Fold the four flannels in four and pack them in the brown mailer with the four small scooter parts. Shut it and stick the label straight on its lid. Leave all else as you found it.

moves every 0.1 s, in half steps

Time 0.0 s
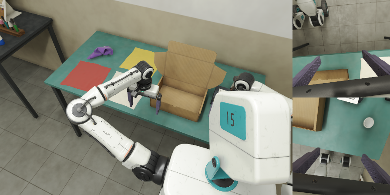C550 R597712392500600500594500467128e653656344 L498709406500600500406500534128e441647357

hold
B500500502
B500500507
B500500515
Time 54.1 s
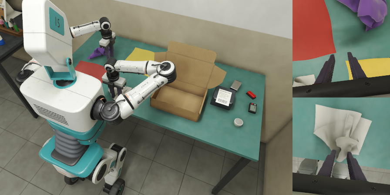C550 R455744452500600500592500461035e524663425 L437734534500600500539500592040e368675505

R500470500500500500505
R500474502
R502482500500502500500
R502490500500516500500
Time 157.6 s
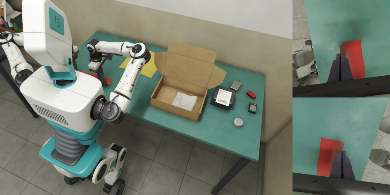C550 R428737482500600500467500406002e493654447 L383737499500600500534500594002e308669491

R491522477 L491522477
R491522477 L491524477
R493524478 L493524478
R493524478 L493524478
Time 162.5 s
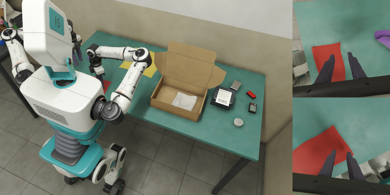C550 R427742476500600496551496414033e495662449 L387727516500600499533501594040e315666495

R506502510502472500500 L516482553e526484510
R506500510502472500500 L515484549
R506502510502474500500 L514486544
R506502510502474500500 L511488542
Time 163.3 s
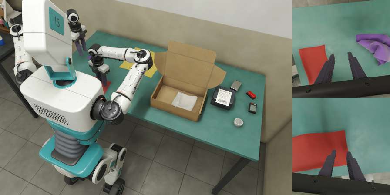C550 R430743480500600499581499442033e497665449 L392722533500600499533501594040e325663499

R503504505502472500500 L503498505
R503504503502472500500 L501500502
R504504501500474500500
R503504503500476500500
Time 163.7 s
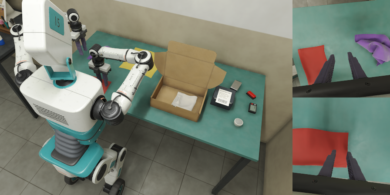C550 R430744481500600499592500460033e497667449 L392721534500600500534500594040e326663499

R501504502502484500500
hold
hold
hold
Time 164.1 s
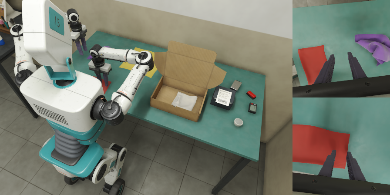C550 R431745481500600500594500467033e498667449 L392721534500600500534500594040e326663499

R505512495500500502500
R508522492501500504503e521506491
R508526494502500507500
R505522497502500507500
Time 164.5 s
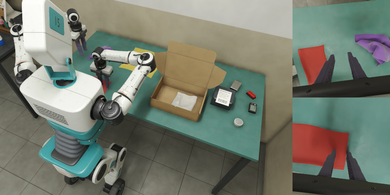C550 R432748480497600501594503467033e501669447 L392721534500600500533500594040e326663499

R503518497501500504500
R502514500
R500512500
R498510500
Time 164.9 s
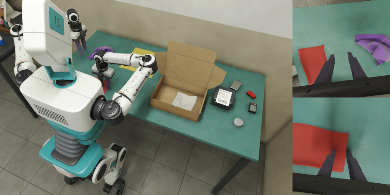C550 R432752480495600502594505467036e503671447 L392721534500600500533500594040e326663499

R500506500
R500504500
hold
hold
R500502500500500500496
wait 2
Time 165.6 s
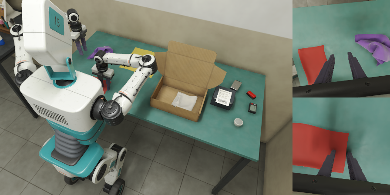C550 R432752480495600502594505467035e502671447 L392721534500600500533500594040e326663499

hold
R500502500500500500497
hold
R500502500500500500497
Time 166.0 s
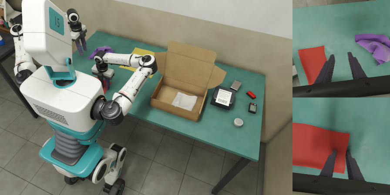C550 R432753480495600502594505467026e502671447 L392721534500600500533500594040e326663499

R498502501
R496502501500500502494
R494502501501500502500
R496502501501500502496
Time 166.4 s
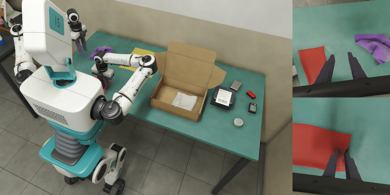C550 R431752480494600502594507467017e502672447 L392721534500600500534500594040e326663499

R495502503500500500500
R495502503500500500494
R493502502500500500500
R496502501500500500497
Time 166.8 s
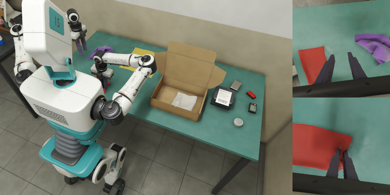C550 R430752480494600502594507467009e502672447 L392721534500600500533500594040e326663499

R496502501
R495502503500500500497
R495502503
R496502501
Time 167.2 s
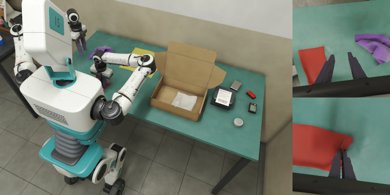C550 R429752481494600502594507467005e501672448 L392721534500600500533500594040e326663499

R496502501
R496502501
R496502501500500500490
hold
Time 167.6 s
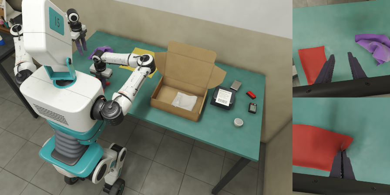C550 R429752481494600502594507467003e500672448 L392721534500600500533500594040e326663499

R500502500
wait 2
R500494500
R498488501
R498484501
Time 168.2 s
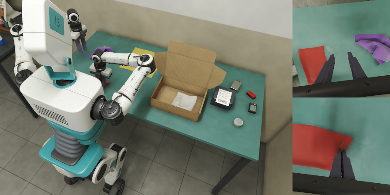C550 R428751481494600502594507467002e500671448 L392721534500600500533500594040e326663499

R496482501
R496482501499500498500
R496482501497500495500
R495480503498500493500
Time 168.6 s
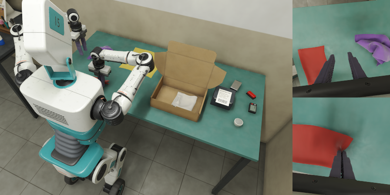C550 R428747481495600501594505466002e498669449 L392721534500600500533500594040e326663499

R491480502499500494500
R491480502499500494500
R493482502497500495500
R495488503
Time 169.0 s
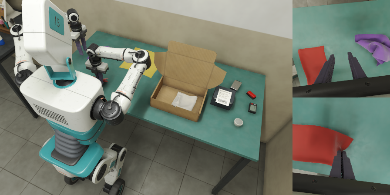C550 R426743482500600500594500466002e494666450 L392721534500600500533500594040e326663499

R498496501
hold
hold
R491482504
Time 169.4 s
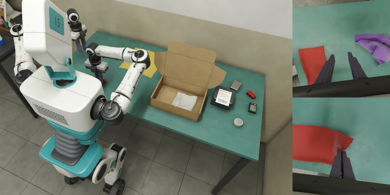C550 R425742482500600500594500466002e493666450 L392721534500600500534500594040e326663499

R482462508
R481452510
R486454509
R488454507
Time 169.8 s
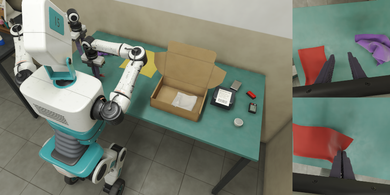C550 R422732484500600500594500466002e490662451 L392721534500600500533500594040e326663499

R492454506
R492452506
R496452507
R499452506e489472493
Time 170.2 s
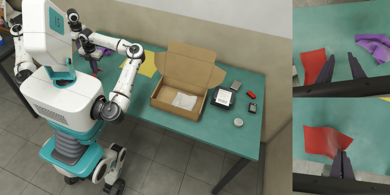C550 R420721485500600500594500466002e487657450 L392721534500600500533500594040e326663499

R501454506
R501452506
R502452507
R507450506
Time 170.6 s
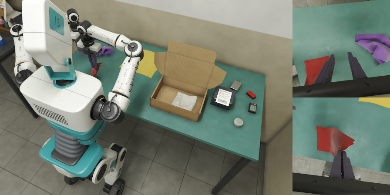C550 R421711487500600500594500466002e485652449 L392721534500600500533500594040e326663499

R513448505500502498500
R522446503500504498500
R530444503500504500500
R538442503500504500500
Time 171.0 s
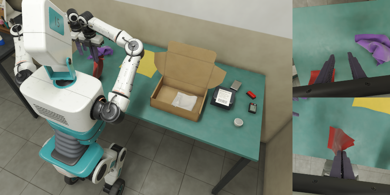C550 R426699487500600500593500464002e486648446 L392721534500600500534500594040e326663499

R543444500500504500500e518474477
R548448499500504500500e520462470
R552452498500504500500e520464468
R552456498500504500500e522472470
